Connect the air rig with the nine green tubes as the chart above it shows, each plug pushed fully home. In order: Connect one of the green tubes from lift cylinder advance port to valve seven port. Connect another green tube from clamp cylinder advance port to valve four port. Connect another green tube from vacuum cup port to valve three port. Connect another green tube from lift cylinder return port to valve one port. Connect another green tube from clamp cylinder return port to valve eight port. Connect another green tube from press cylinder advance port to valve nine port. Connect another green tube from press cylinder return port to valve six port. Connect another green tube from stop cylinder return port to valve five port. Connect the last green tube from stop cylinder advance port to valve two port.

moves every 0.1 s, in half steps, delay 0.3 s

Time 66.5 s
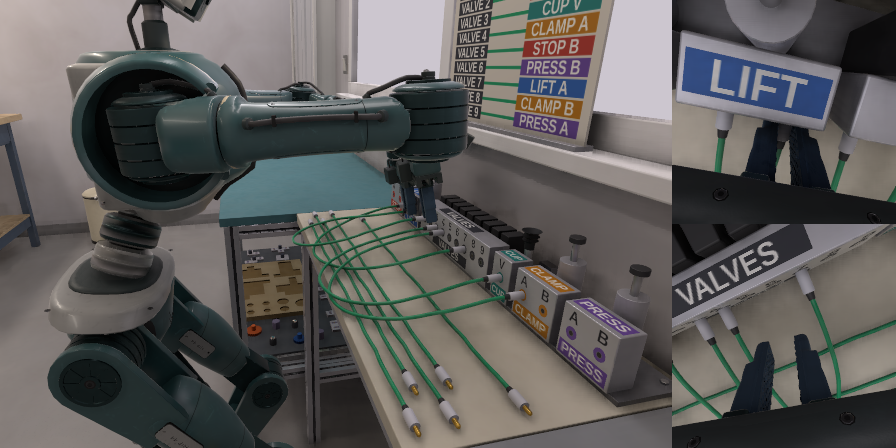C520 R546572452521598501503500400020e528516377 L546586503519598505523500403012e476523546

L498500500
hold
hold
L498500500500500500510
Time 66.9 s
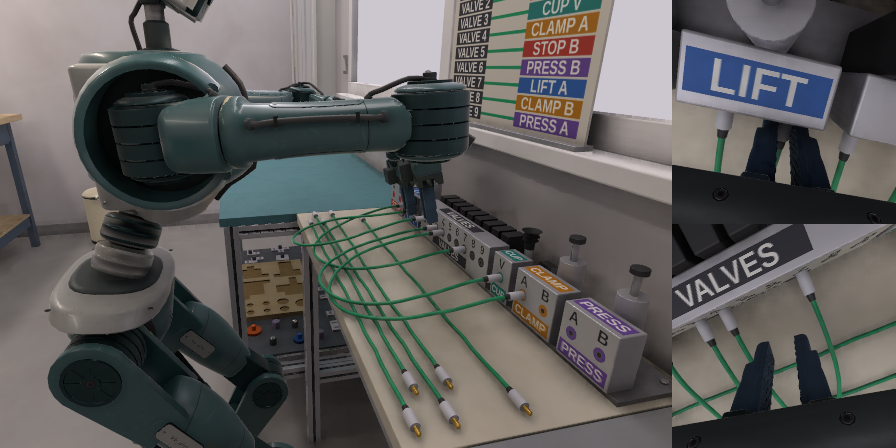C520 R547572452521598501503500400020e528516377 L546586503520598505523500403012e475523546

L498500500500500500508
hold
hold
R500500492500504500500 L498492500
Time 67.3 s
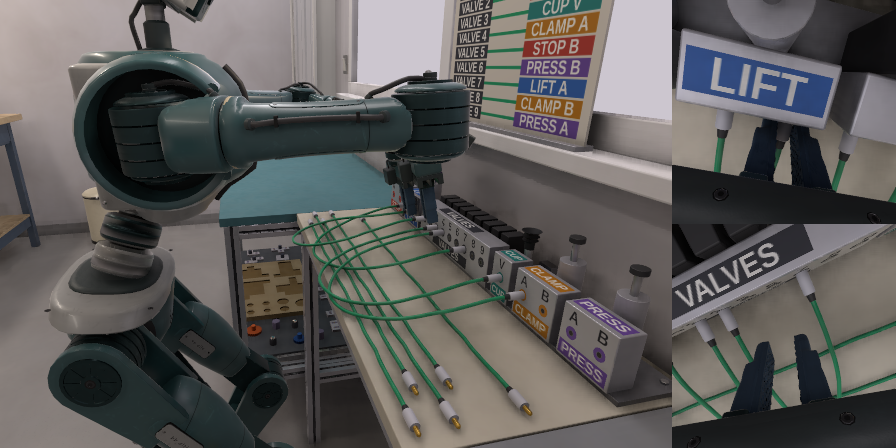C520 R547572452521598501503500400020e528516377 L545586503521598505523500403017e475523547

R497500477500510500500 L492474498
R495500460500518500500 L486462497500492500500
R495500445500524500500 L478460497500480500500
R495500435500528500500 L474466498500472502500
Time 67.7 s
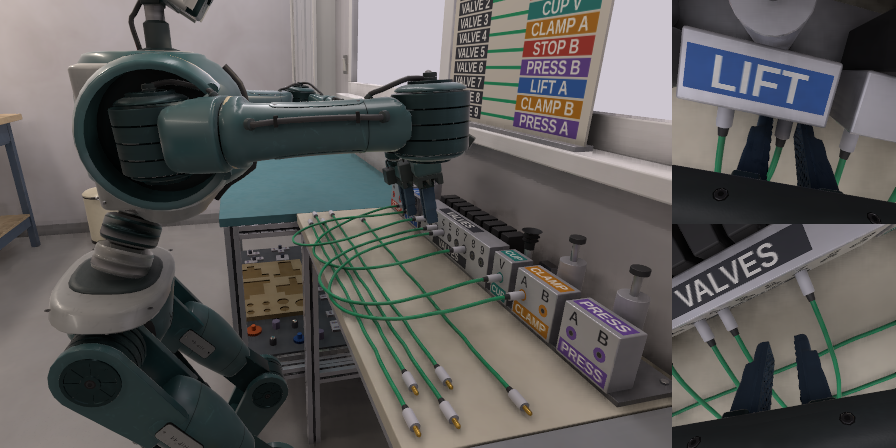C520 R547572451521598501502500400020e528516376 L545586503521598505523500403020e475523547

R492500430500530502500 L471472501500468502500
R492500428500530502500 L468480507500466500500
R492500428498530500500e491500467 L463486516500464500500e480488516
R492500430498530500500e487502443 L459492525500464500500e473488516
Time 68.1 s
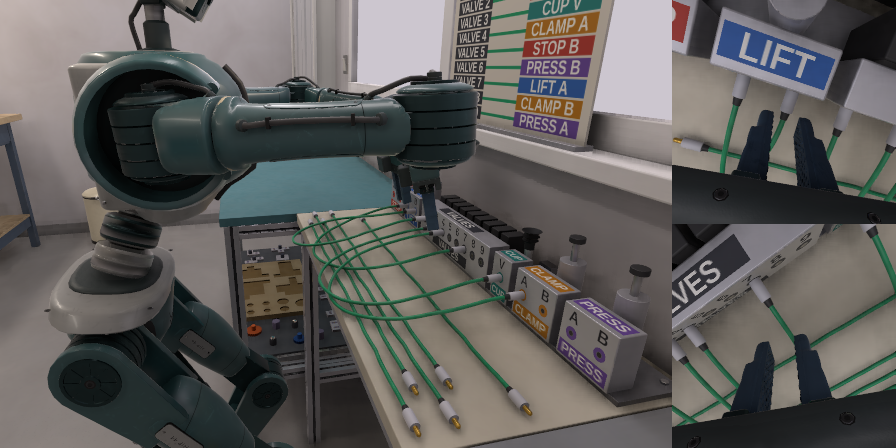C520 R546572440521598497485500401020e527515367 L541578502520598508536500407020e473520548

R491500428500530500500 L458498529500464500500
R491500428500530502500 L458500529500464502500
R492500430500530500500 L458498531500464502500
R492500428500530500500 L458500531500464500500
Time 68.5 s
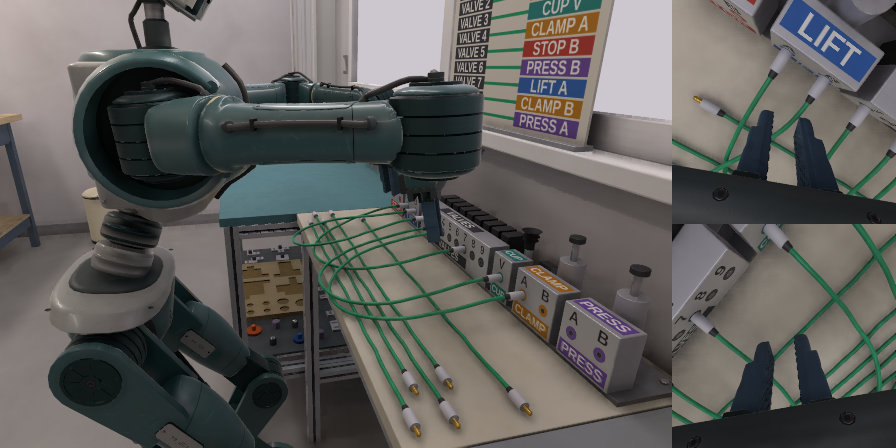C520 R544572426520598492465500406020e525516354 L534574505517598512557500418020e469517551

R492500428500532502500 L458502529500464500500
R492500430500532500500 L460502530500464500500
R492502430500530500500 L460504530500464502500
R492504430500530500500 L461508528500464502500
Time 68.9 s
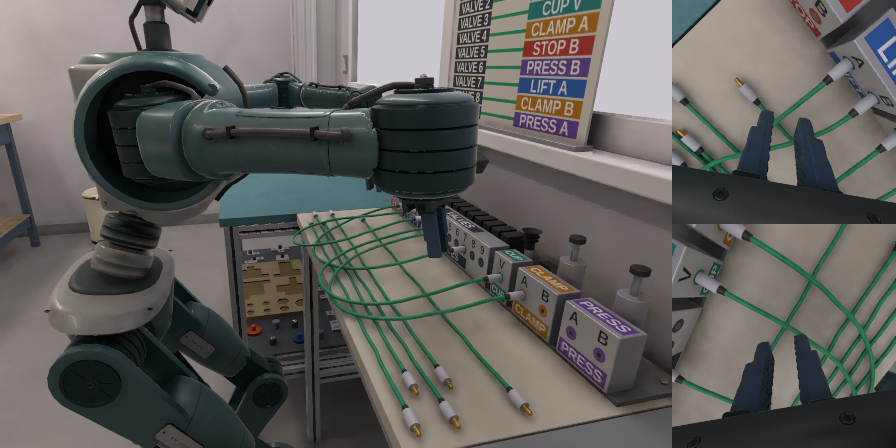C520 R542572408517598488442500419020e519516341 L523574513513598517579500439020e462518556

R492508432500530502500 L461512528500466500500
R491512434500530502500 L462514528500464500500
R493518437498530500500 L463516526500464500500
R493526437498530500500 L463520526500464500500
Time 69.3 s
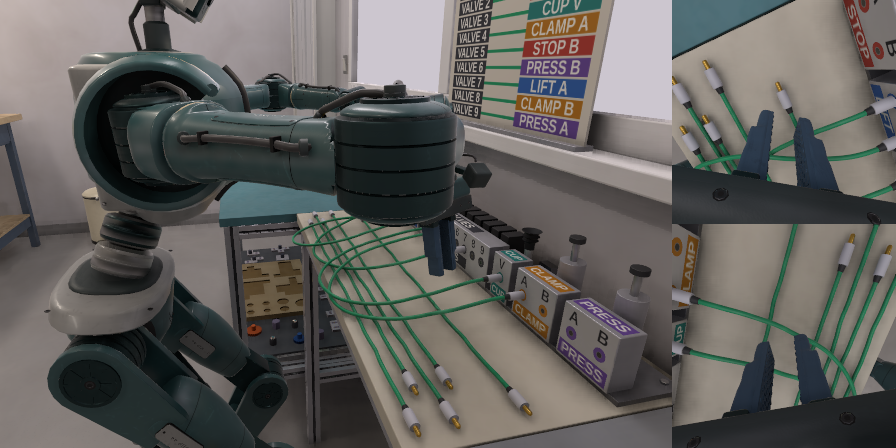C520 R540573393514598485424500435020e512517329 L514575519507598520593500464020e455519559

R492532440500530500500 L463522526500464500500e469500511
R493536445500528500500 L465524525500464500500
R494536449500526500500 L466526523500464500500
R495530460500522500500 L468526521498468501500
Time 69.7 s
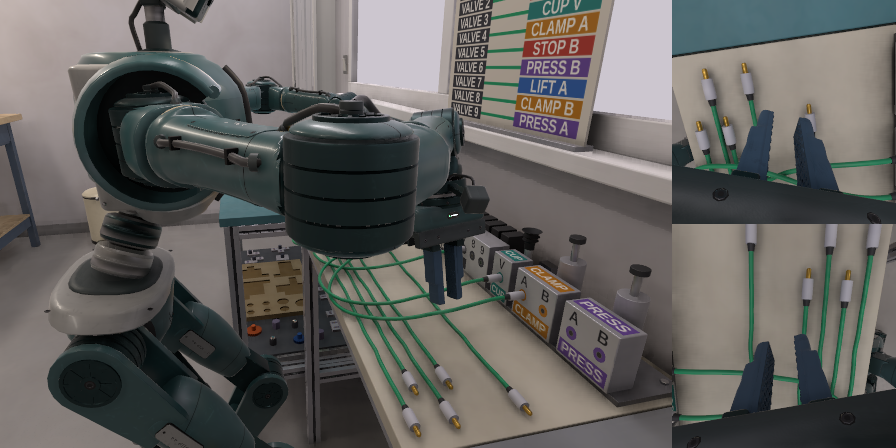C520 R538577378509598481411500454020e503519319 L506579525502598521600500490020e447521562

R496520472500516500500 L475520519498474501500
R497512485500508500500 L483514512500482500500
hold
hold
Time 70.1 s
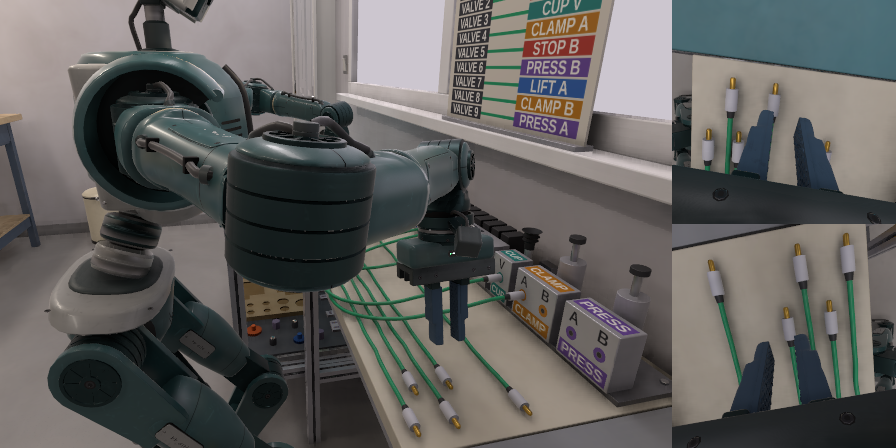C520 R536584367506598480404500473020e496522313 L499584530496598520599500517020e440522564

R500500500 L500500500
hold
R500508502500502500500 L501508496
R500524508 L502524492
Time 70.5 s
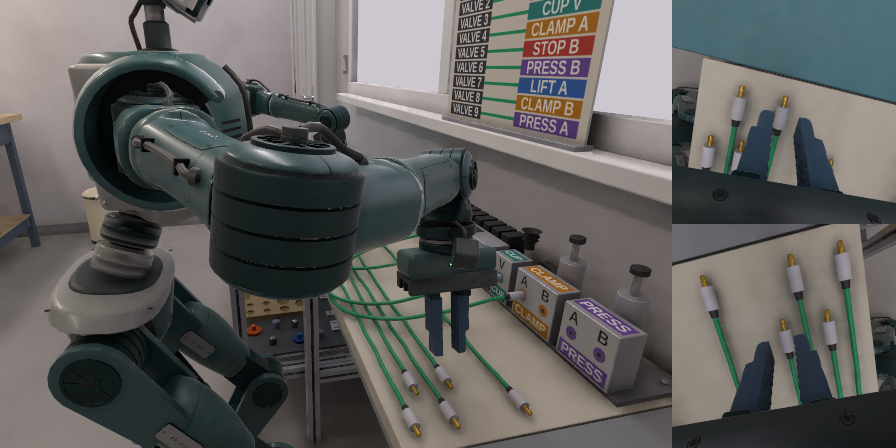C520 R536586365505598480403500476020e495522313 L496586532495598520597500525020e438522564

R502534509498502500500 L502534492
R501534504 L503534495500502500500
R501530502500502500500 L500530498
R500524502 L500524498
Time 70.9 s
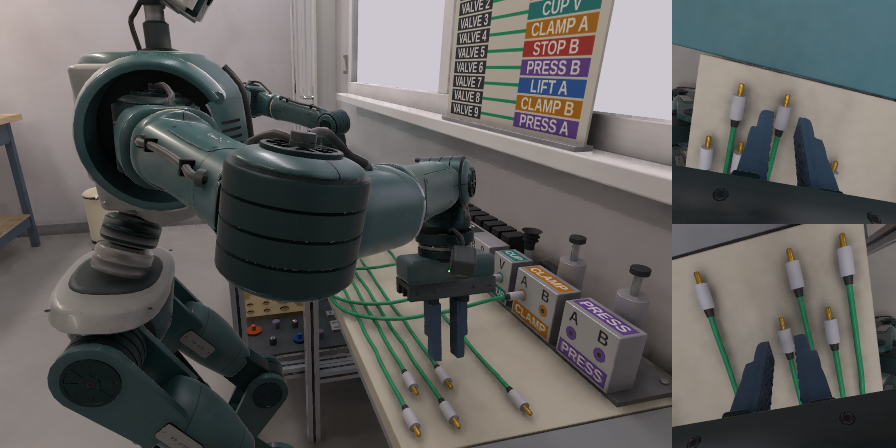C520 R536589366505598480403500477020e496523313 L496589531495598520597500525020e439523564

R500520500 L500520500
R500516500 L500516500
R500510500e502496500 L500510500
R500504500 L500504500
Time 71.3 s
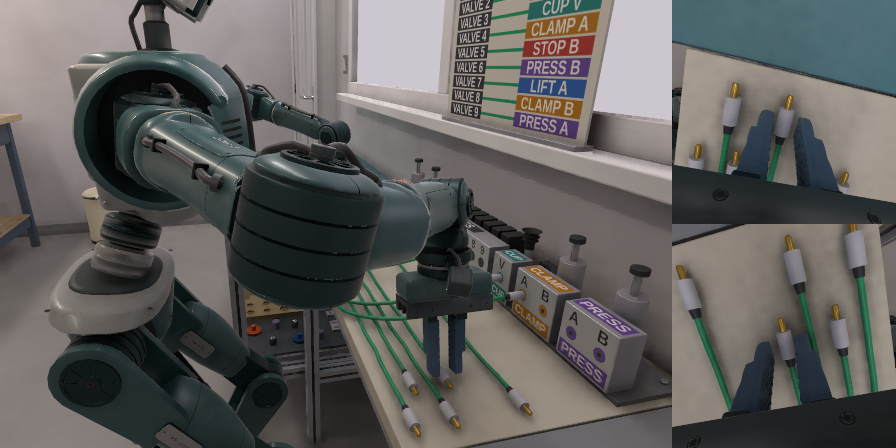C520 R536595367504598479402500478020e497525315 L497595530495598520597500524020e441525564

hold
hold
R500502500500500500480 L500502500500500500480
hold
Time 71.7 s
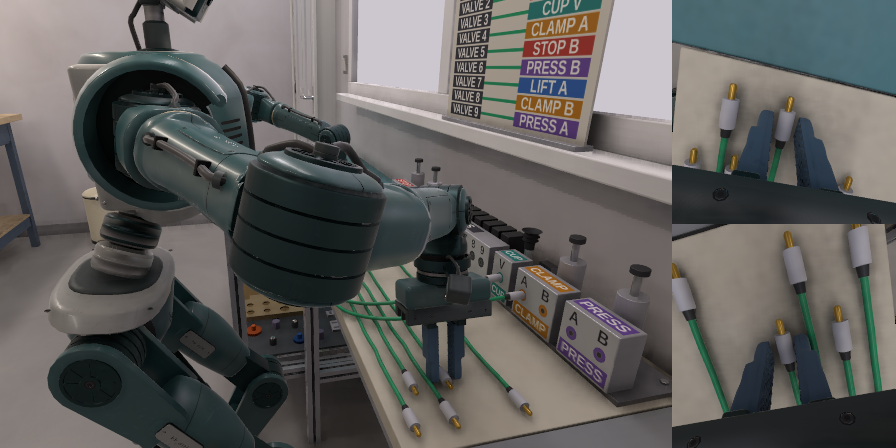C520 R536597367504598479402500478020e498525315 L497597530495598520597500524020e441526564

hold
hold
hold
hold
R502492500 L502492500
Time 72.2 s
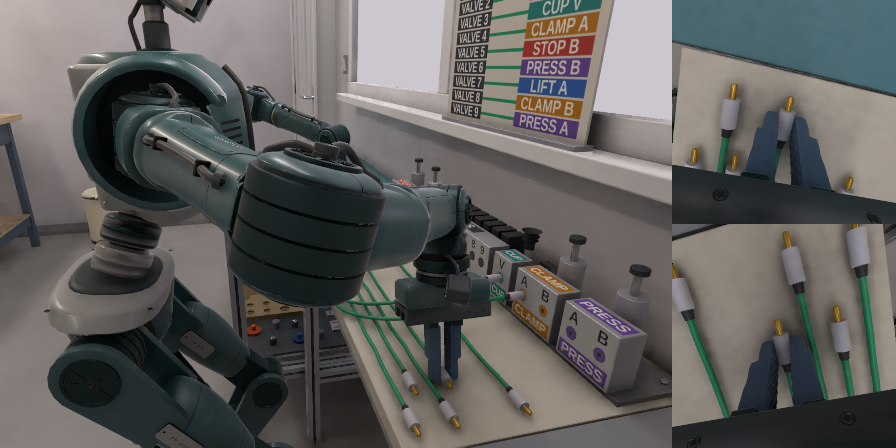C520 R536597367504598479402500478012e498525315 L496597530495598520597500524012e441526564

R502474500 L500474500
R488456499500500502500 L489456495499500504500
R468446495498500508500 L470446489498500508500
R443450488496500518500 L444450485496500516500
R416464480494500525500 L416464480494500525500e474482506
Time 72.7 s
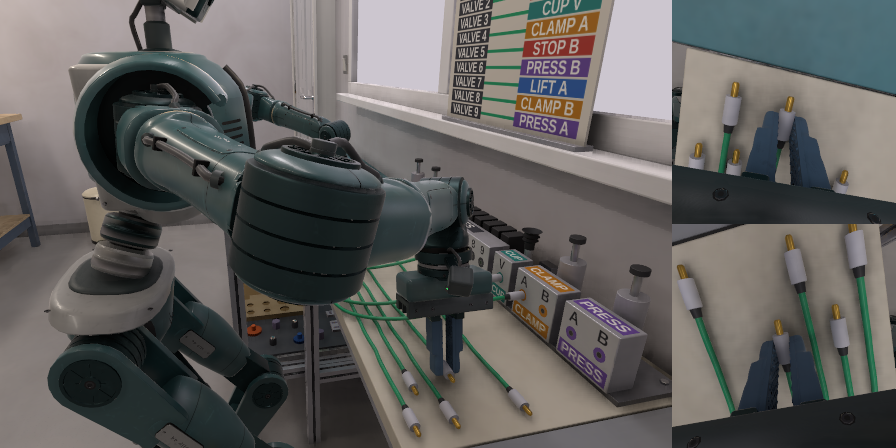C520 R536593367504598480402500478012e497524315 L496593530495598520597500524011e440525564

R397472475493498531500 L399472474493500531500
R390472472490498533500 L392472472492500533500
R393472474490500533500 L392472472492502533500
R400474478493500531500 L401474474493500531500
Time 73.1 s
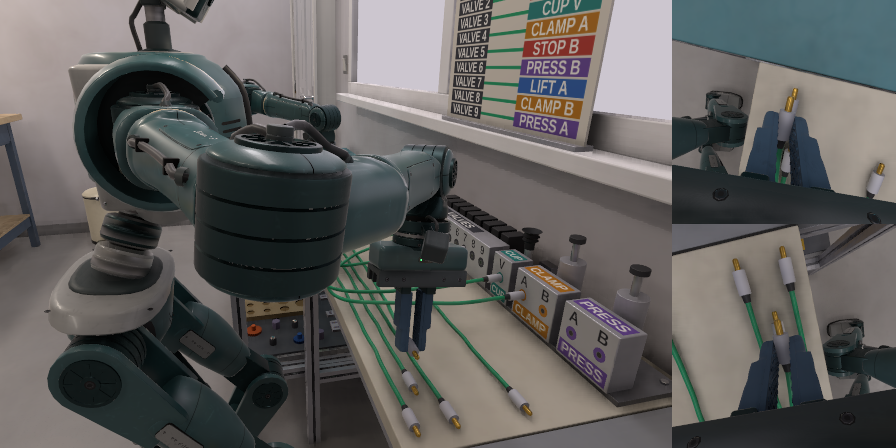C520 R521584364491597477404485478012e493522311 L482583526481597516596514524011e436522565

R418478489493496527500 L422478473495504528500
R440482502493490521500 L448482469497512522500
R461486515494482517500e533494516 L474486469498520518500
R480490524494472515500e553492527 L493490470498526516500
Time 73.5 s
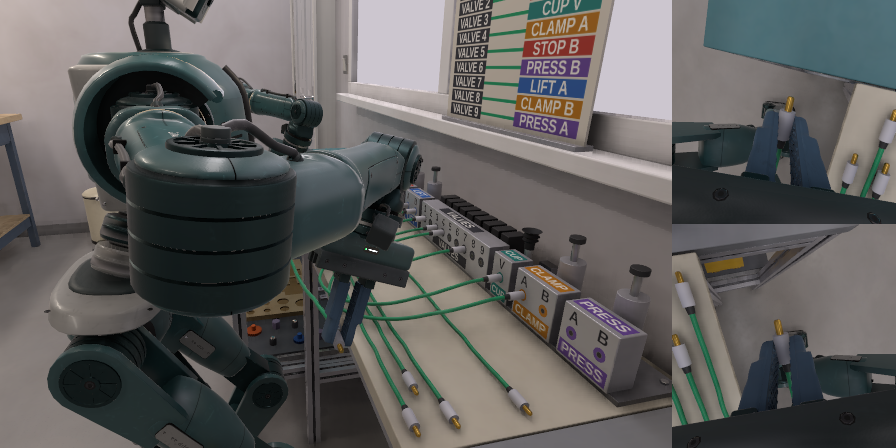C520 R499577359470591471410463478012e485521307 L460577520460591512590537521011e428521565

R500494527498470510500 L513494464496530509500
R516496527503472503500 L532498454494528501500e591490483
R531500524509474498500 L552500445493526494500e600470468
R549502520512472495500 L570500439492528492500e607452458
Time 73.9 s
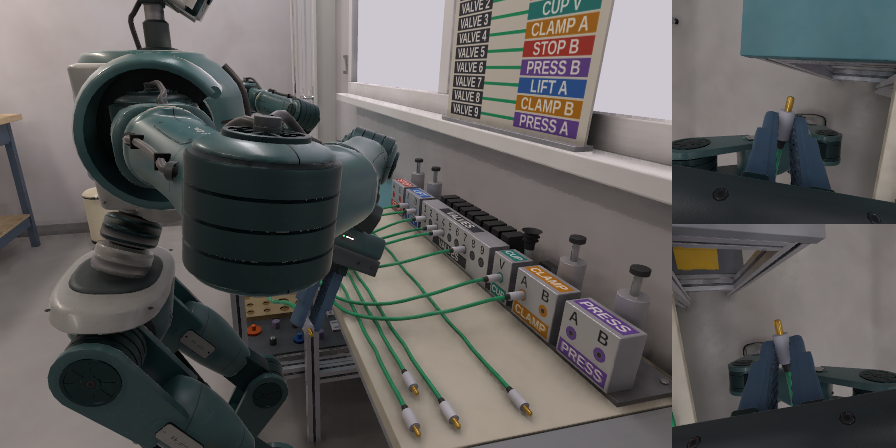C520 R492574363465585461420451466012e492520310 L455574513451585518587549506011e436521565

R560502516514468495500 L579500435492532490500e605454449
R562502515514468495500 L581502435491532487500e592470442
R562502515512466493500 L584504434491534487500
R562502517512466493500 L586502434491534487500
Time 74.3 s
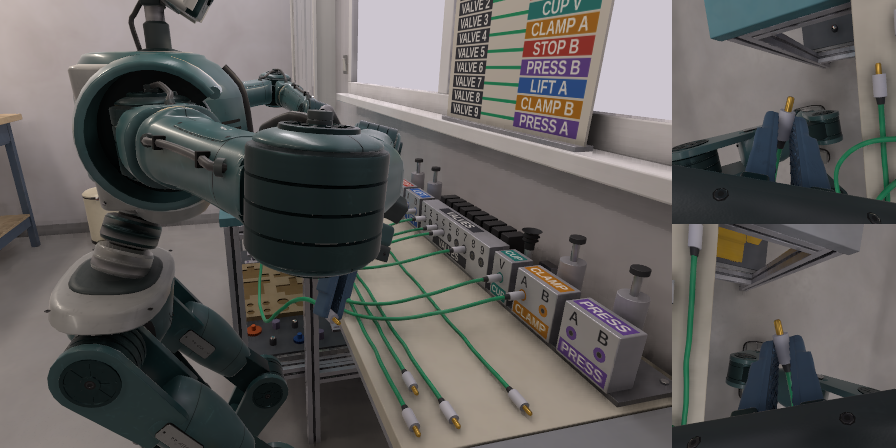C520 R500574368475588460429455446012e499520316 L468574501459588524588545484011e458515558

R564502517514466493500 L586502434491534487500
R562502517514466493500 L584504434491534487500
R560502516514466493500 L584502434489532487500
R562502517512468493500 L584502434489532487500
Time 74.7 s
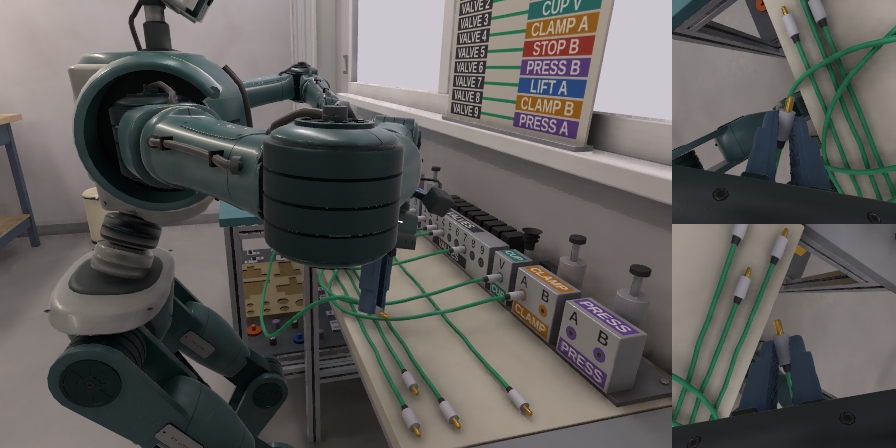C520 R514575371488593465444464425012e502520318 L486575486474593527584536459011e477511544

R562502517512468493500 L584502434491534487500
R561502519514466493500 L586502432491534487500
R561502519514466493500e501494502 L584502432491534487500e530500445
R561502519512466493500 L586502432491534487500e526498444
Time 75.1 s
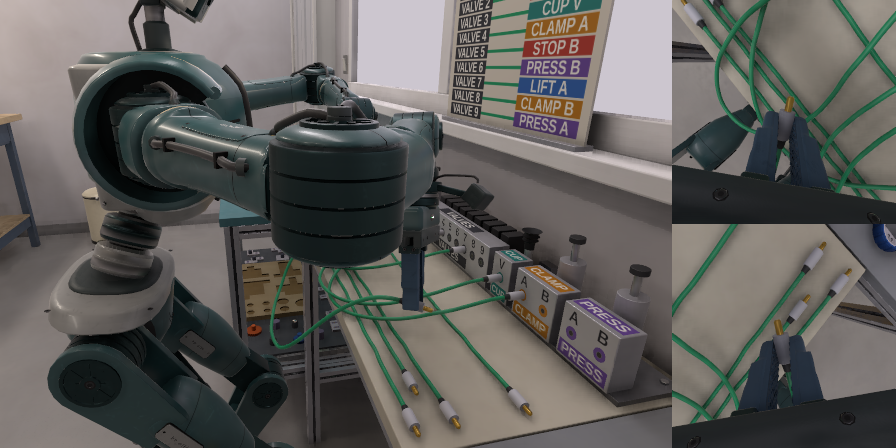C520 R528575375501596473463475410012e502520319 L505576471489596525573525436011e489512531

R559500518512466493500 L586500432491534486500
R559500518514466495500 L584500432489534487500
R559500518514466495500 L584500432489534487500
R559502518512468493500 L586502432491534487500
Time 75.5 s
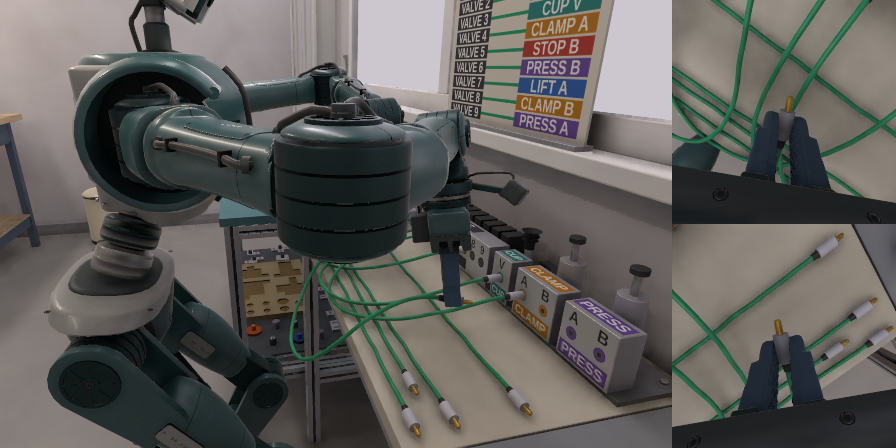C520 R541576379512598484487486402012e503519319 L523576455503598520556515418011e496512517

R557506518512470493500 L580508439493530488500
R555516517512474495500 L573516452492526490500
R548526516507482496500 L562526472494518492500
R538536511e520506521 L549538493497508495500
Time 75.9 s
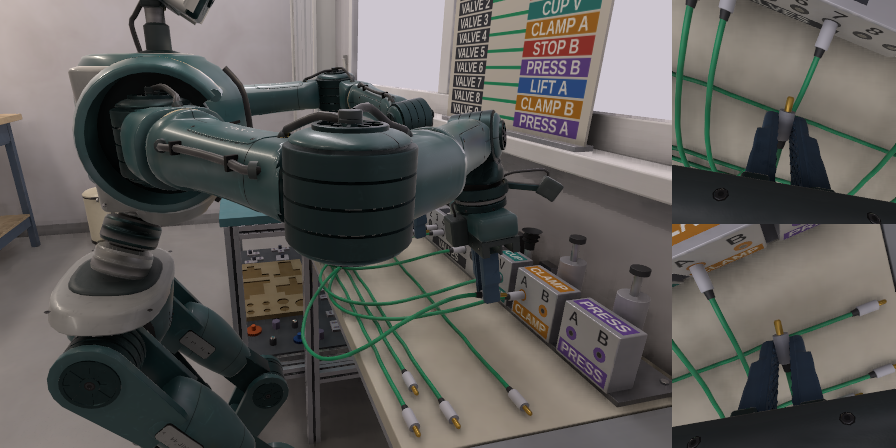C520 R555576383519598498512496401012e504520320 L541577440515598510533505406011e500514504

R529540509500498500500 L536540504
R521530505 L523530508
R512518503 L511518505
hold
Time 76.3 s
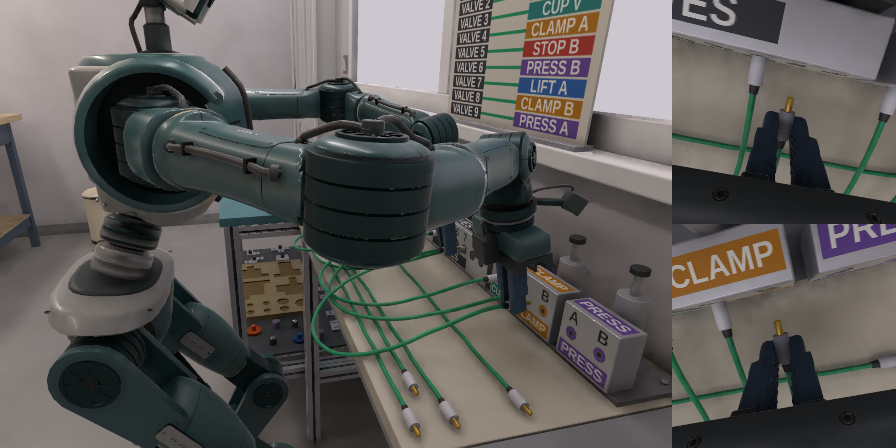C520 R565583386520598504523500403012e507522324 L553583434520598505523501403011e502520495

hold
hold
R504500501 L505498503
R508500502 L511498505
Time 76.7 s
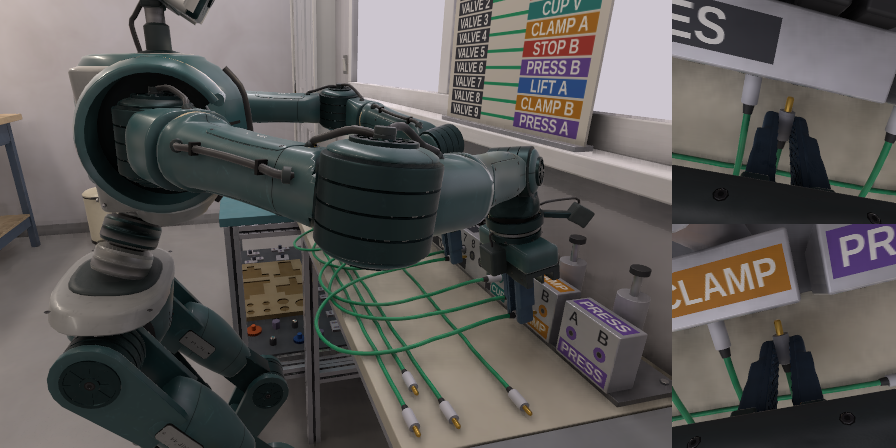C520 R567586387520598504523500403012e509524326 L555587435520598505523500403011e502522494

R512500503 L512500503
R512500503 L512500503
R510500502 L512500503
R510498502 L512500503
R514498503 L514500503
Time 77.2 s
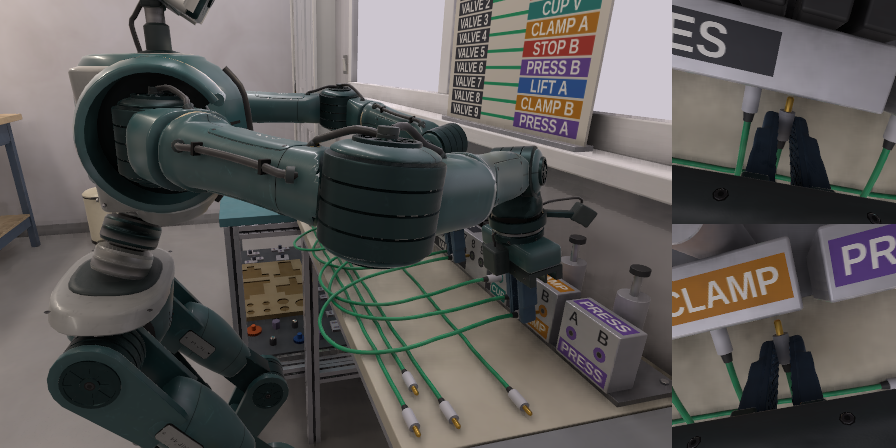C520 R569586387520598504523500403012e510524327 L557586436520598505523500403011e502523493

R518500504 L517500506
R521500505 L523500508
R523500506 L525500508
hold
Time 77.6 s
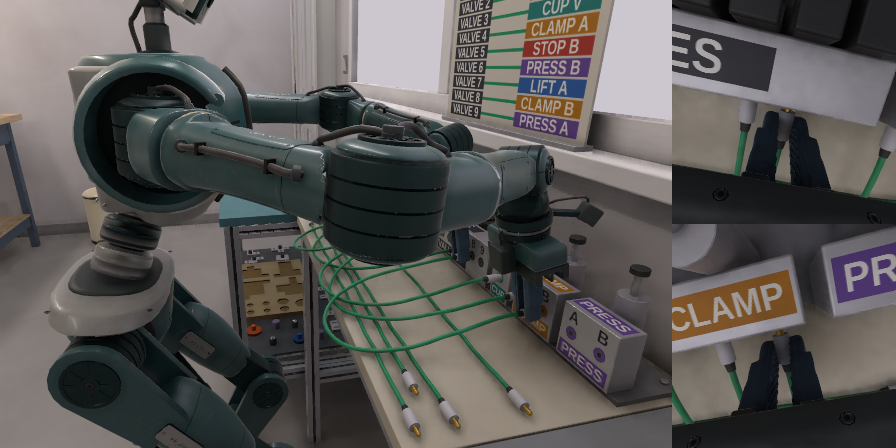C520 R571586388520598504523500403012e511524328 L559586436519598505523500403011e502523492

hold
R506500501 L509500504
R502500500 L504500501
R500500500 L501500502
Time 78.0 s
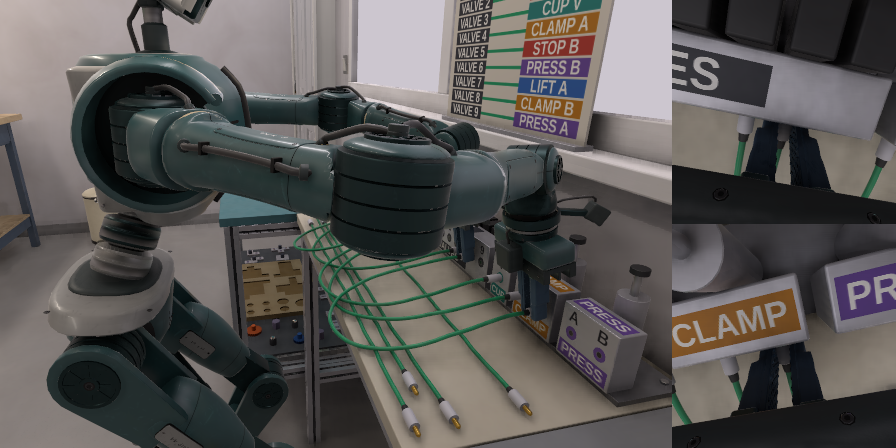C520 R573586388519598504523499403012e513524330 L561586436518598505523501403011e502524490

R498500500 L500500502
R498500500
hold
hold
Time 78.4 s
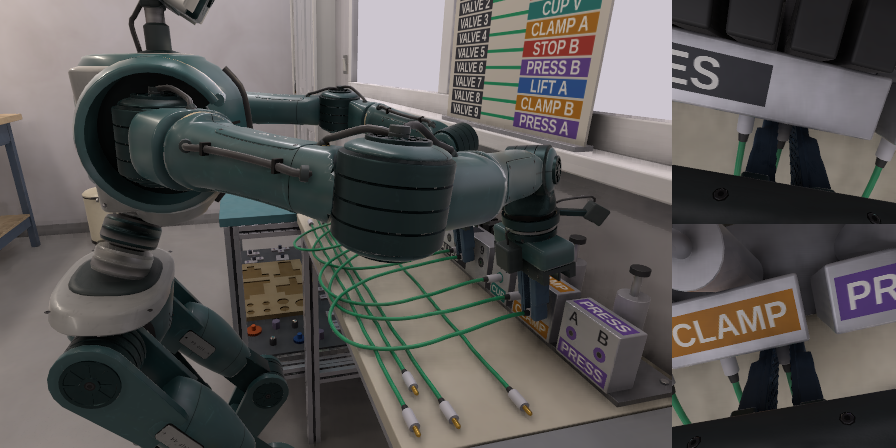C520 R573586388520598504523500403012e512524329 L561586436520598505523500403011e502524491

R496500499500500500510 L500500502500500500510
R496500499500500500508 L500500502500500500508
L498500500
hold
R498492500 L497490497
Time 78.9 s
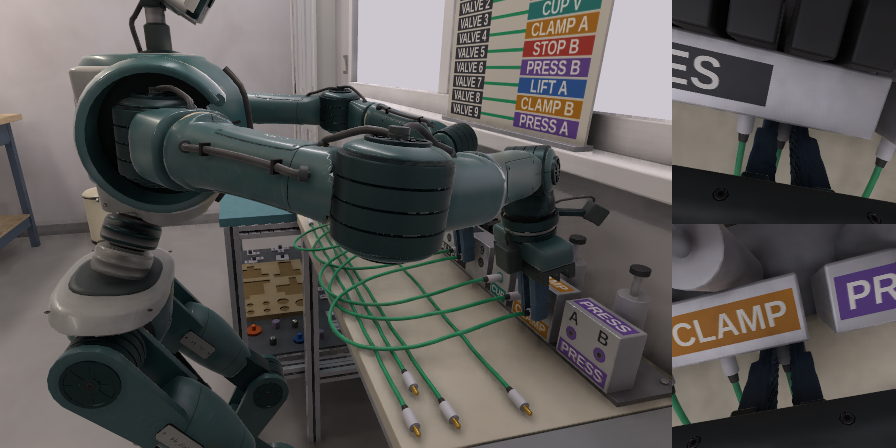C520 R573586388521598505523500403012e512524329 L561586436520598505523500403014e502523491

R494476499 L492474498
R488464497500506500500 L482458498500494500500
R483464494500516500500 L468450496500484500500e499462512
R479468493500524500500 L457456508500476500500e498464524
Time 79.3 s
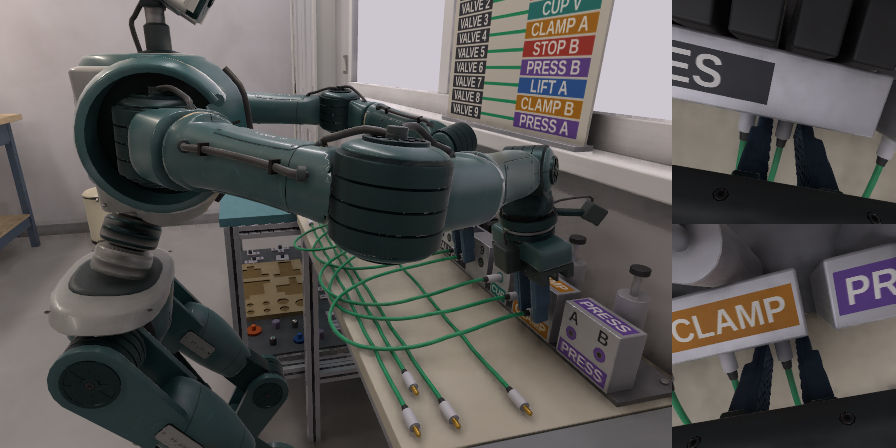C520 R572586388521598505523500403020e512524329 L561586436520598505523500403019e502523492

R477472492500528500500 L451470532500472500500
R474478490500530500500 L448484555500468500500
R470484487500532500500 L444494571500466500500
R467488484500534500500 L440500578500466502500
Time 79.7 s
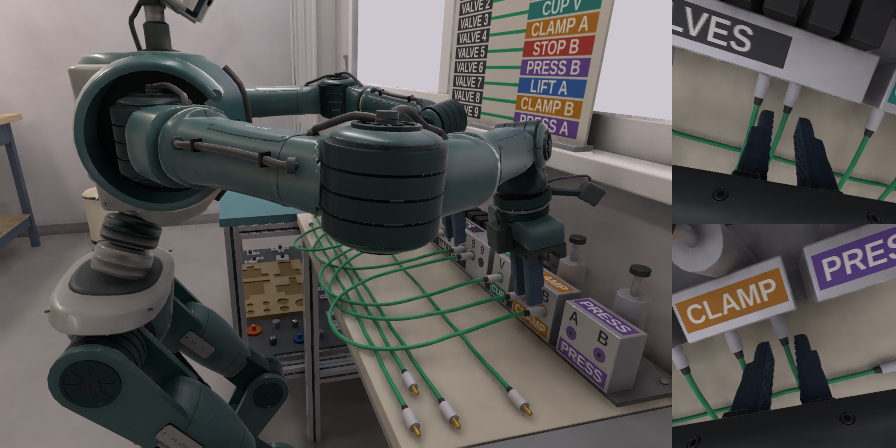C520 R568578387521598502512500401020e510521327 L554576437520598507533500406019e502516496

R464494479500534500500 L439502582500464502500e473492578
R460498476500532500500 L441502583500464502500e467490577
R460500476500532502500 L441500583500464500500
R462500479500532502500 L439500584500464502500
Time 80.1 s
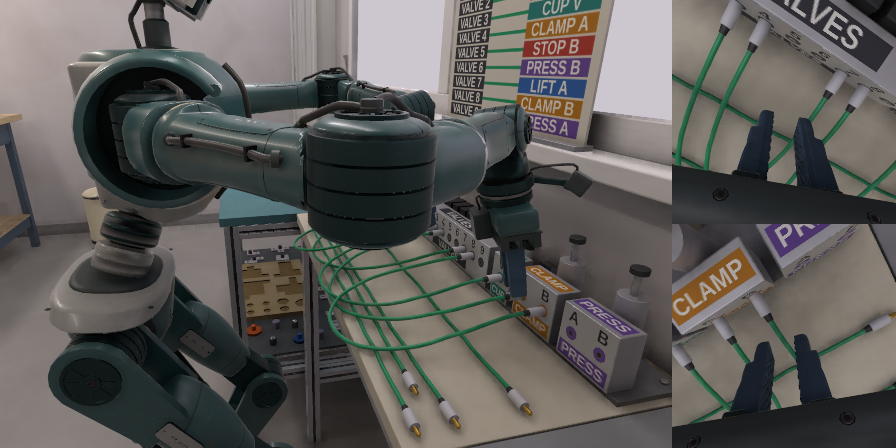C520 R562574384521598497488500401020e507519324 L542574451518598511555500417019e498515512

R464500479500532500500 L439500582500464502500
R464502477500534500500 L439502582501464502500
R464504477502534500500 L441502583501464502500e443498569
R464506479502532500500 L441502583500464502500e438496563
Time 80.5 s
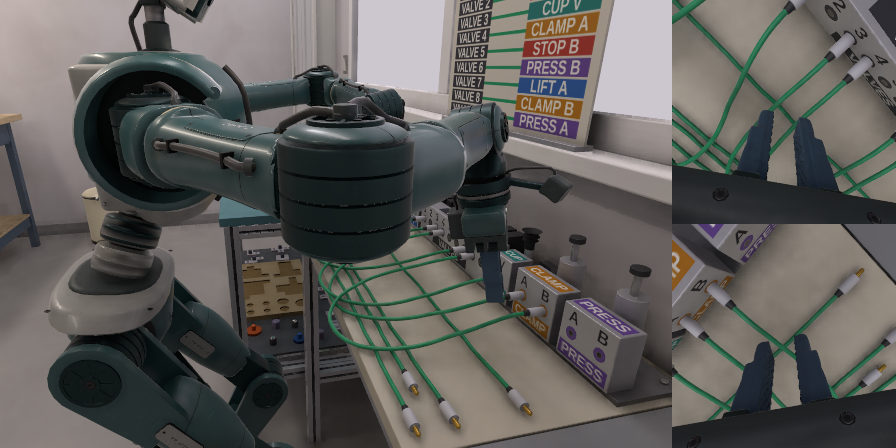C520 R553574379520598492463500407020e503520319 L529574469514598515576499435019e490514529

R464508479500532502500 L439502582500464500500
R464512479500532502500 L440502580500466500500
R466514479500534500500 L442500581500464502500
R465514481500534500500 L442502581500464502500
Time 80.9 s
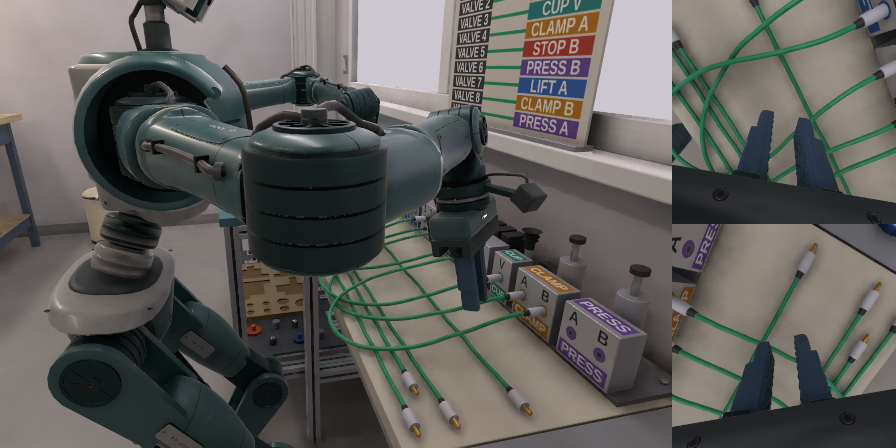C520 R545574374517598488441501419020e498520315 L516574488509598519591500458019e477513545

R465516481500532500500 L442508579502466500500
R467520482500532500500 L443518575502466500500
R468522480500532500500 L446528571500464502500
R469522482500532500500 L449536566500466502500
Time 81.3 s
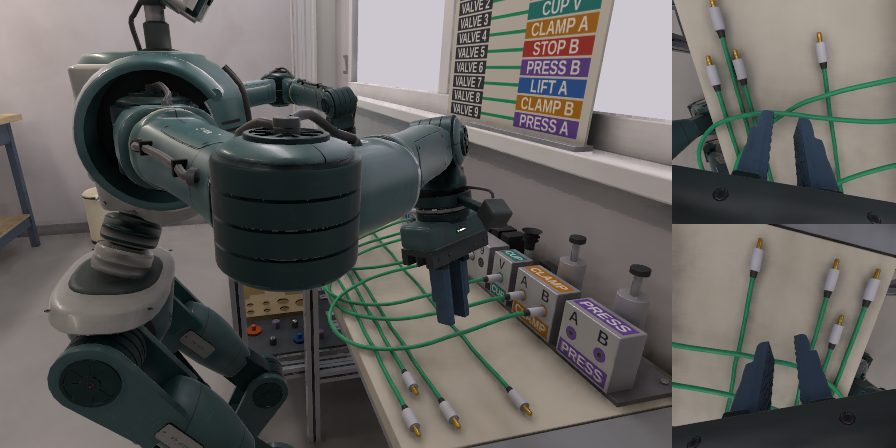C520 R537577370513598484422500437020e494521312 L503574506504598520599499485019e459515557

R469524482500534500500 L457540558500470500500
R471522485500530500500 L467536544500476500500
R477518486500524502500 L476526531502484500500
R485510492500516502500 L488514518502492500500
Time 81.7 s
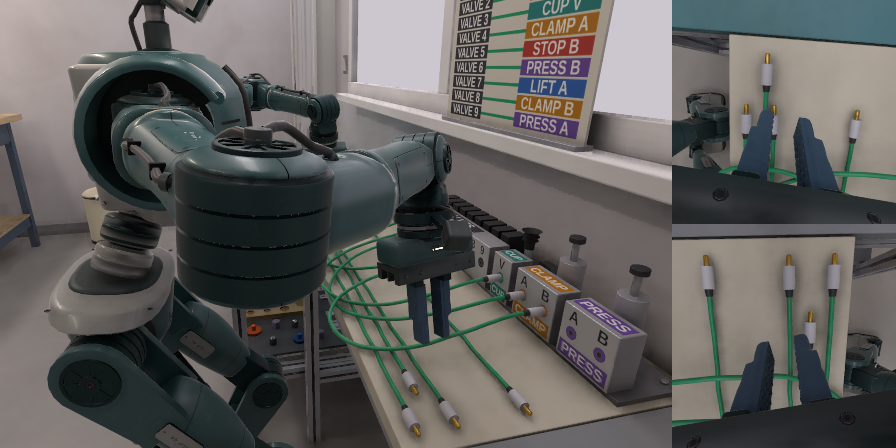C520 R530582366509598481409500458020e490522310 L491580522498598520599500511019e439519564

R493504496 L496506507500496500500
hold
hold
hold
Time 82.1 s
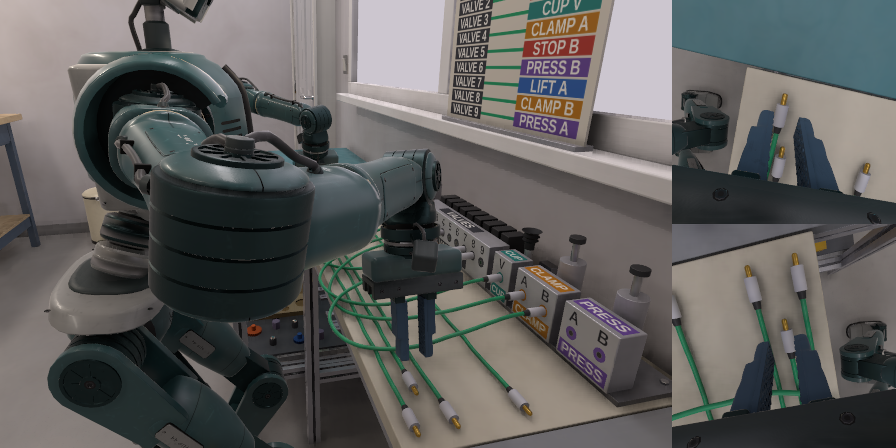C520 R525586363505598479403500476020e487523308 L485585529495598520597500524019e430521565

R501516506502500499497 L501514494
R500530510 L501530488500502502500e518500500
R501536506 L500534490
R501532504 L503530497
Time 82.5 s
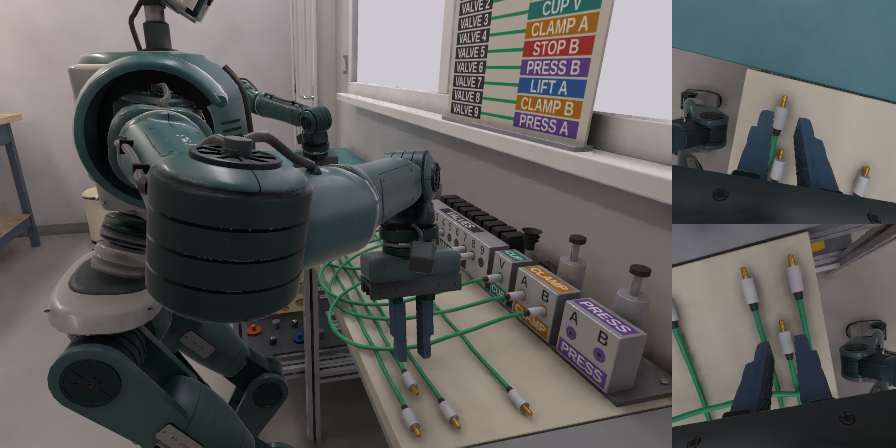C520 R525586363505598479403500477020e487523308 L486586529495598520597500525019e430521565

R500528502 L500528500
R500522500 L500524500
R500518500 L500518500
R500514500e505496503 L500514500
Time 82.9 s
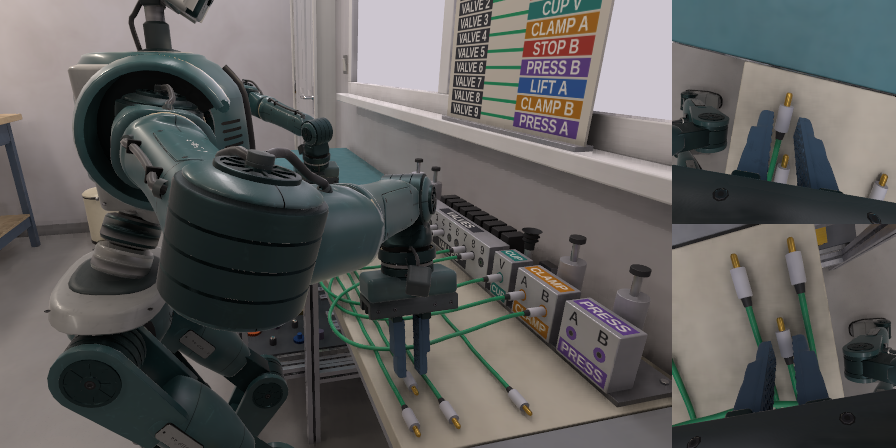C520 R524593364505598480403500477017e489525309 L486593528494598520597501524019e433522565

R500508500
hold
hold
R500502500500500500483 L500502500500500500480
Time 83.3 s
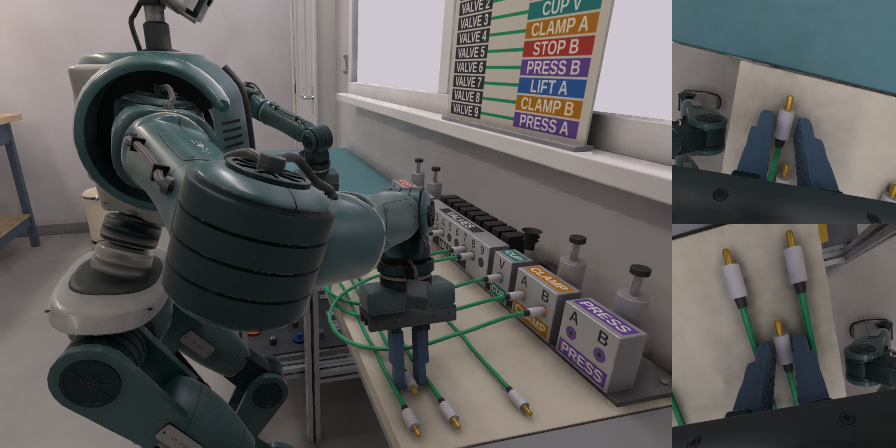C520 R524597364505598480403500477017e490525309 L486597528495598520597500524019e434523565

hold
hold
hold
R502492500 L500490500
R501472502 L500470498
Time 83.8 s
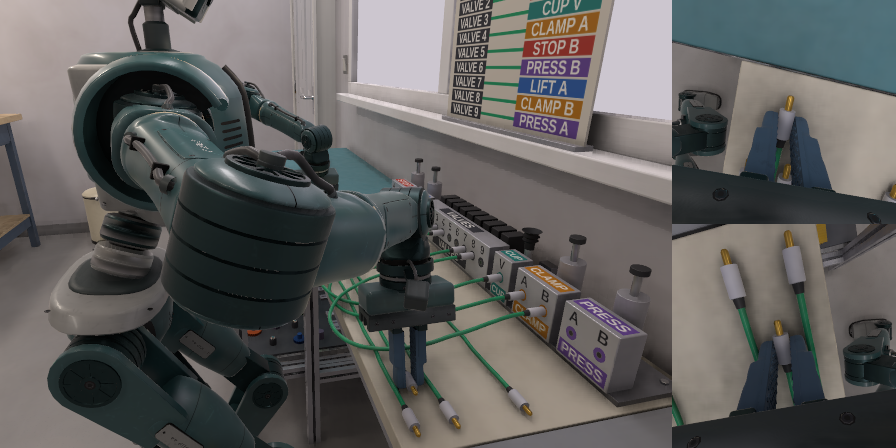C520 R524597364505598480403500477012e490525309 L485597528495598520597501524012e434523565

R488454499499500504500 L489454495499500504500
R466444494497500512500 L469444491497500512500
R445448489494500523500 L444448485495500521500
R426458482493500531500 L423460479493500531500
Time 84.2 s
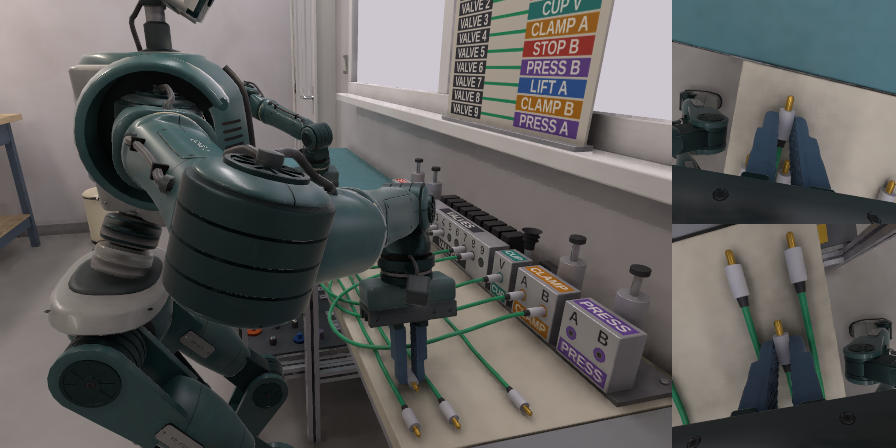C520 R524594364505598480403500477012e489524309 L486594527495598520597501524011e433523565

R412464479491500537500 L411466479493500537500
R407466478491500537500 L409468478493502537500
R417470484490498535500 L420470475492504533500
R431474496491494531500e504500499 L437474471493506531500e510490500
